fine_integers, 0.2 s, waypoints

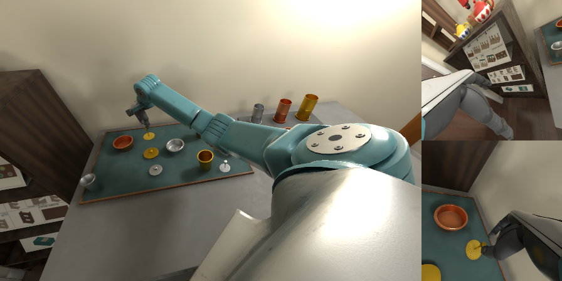R 692 -318 881, 0 0 -100, 100 -9 0, 12, tips 15 28 125, 15 67 125, 6 44 74. L 516 257 1015, 0 0 -100, -100 0 0, 96, tips 15 12 123, 21 -106 124, 4 -106 125. Base. Head -52 45. Camera 133 -64 1329, 44 -55 -71, -79 -62 0
69240,-31818,88143,-23153,-21201,15,1208,1537,2835,12466,1517,6697,12521,627,4388,7402,51597,25708,101479,22214,-22207,7,9600,1519,1200,12309,2118,-10566,12424,410,-10620,12530,0,0,0,-9037,7868

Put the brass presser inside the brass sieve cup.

69232,-31814,86488,-23154,-21202,23,215,1447,3608,12466,1523,6201,12520,619,4295,7314,51602,25704,101480,22213,-22203,10,9600,1519,1200,12309,2117,-10566,12424,410,-10620,12530,-11,38,-4,-8898,7824
